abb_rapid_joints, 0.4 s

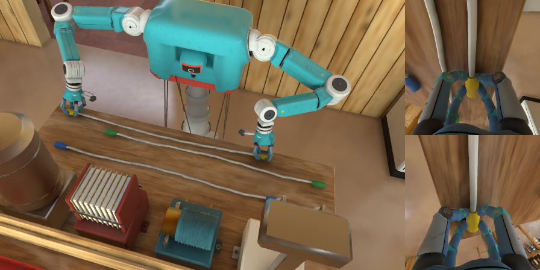R joints 6 88 -21 125 60 -73 89, 358 -476 20, 26 -18 -95, 67 -68 31, 24, tips 0 -15 121, 17 0 122, 0 22 123, -21 0 123. L joints 27 77 -41 136 53 -89 109, 348 373 18, 26 18 -95, -64 -70 -31, 24, tips 0 15 122, 17 0 121, 0 -22 123, -21 0 122. Torso joints 441. Base. Camera 1088 268 1011, -61 -13 -78, -26 96 5
T_ROB_R: MoveAbsJ [6.3,87.8,-20.9,125.4,60.4,-73.5,88.5], vmax, fine, tool0;
T_ROB_R: g_MoveTo 24.2;
T_ROB_R: Set_thumb [0.0,-15.1,121.0];
T_ROB_R: Set_index [17.1,0.0,121.6];
T_ROB_R: Set_middle [0.0,22.5,123.2];
T_ROB_R: Set_ring [-21.0,0.0,122.7];
T_ROB_L: MoveAbsJ [27.0,77.1,-40.7,136.4,53.1,-88.8,109.4], vmax, fine, tool0;
T_ROB_L: g_MoveTo 23.6;
T_ROB_L: Set_thumb [0.0,15.2,121.6];
T_ROB_L: Set_index [17.1,0.0,121.4];
T_ROB_L: Set_middle [0.0,-21.7,123.1];
T_ROB_L: Set_ring [-20.7,0.0,122.2];
Set_torso [440.7];
Set_base [0.0,0.0,0.0];

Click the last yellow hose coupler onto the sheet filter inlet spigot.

T_ROB_R: MoveAbsJ [6.9,90.6,-18.6,127.3,64.3,-73.6,86.5], vmax, fine, tool0;
T_ROB_R: g_MoveTo 9.5;
T_ROB_R: Set_thumb [0.0,18.8,88.9];
T_ROB_R: Set_index [-27.7,0.0,68.4];
T_ROB_R: Set_middle [0.0,-26.5,67.2];
T_ROB_R: Set_ring [26.8,0.0,67.8];
T_ROB_L: MoveAbsJ [28.8,79.7,-38.8,138.3,57.1,-87.9,104.2], vmax, fine, tool0;
T_ROB_L: g_MoveTo 8.9;
T_ROB_L: Set_thumb [0.0,-19.8,88.6];
T_ROB_L: Set_index [-27.7,0.0,69.8];
T_ROB_L: Set_middle [0.0,27.0,67.2];
T_ROB_L: Set_ring [27.1,0.0,69.4];
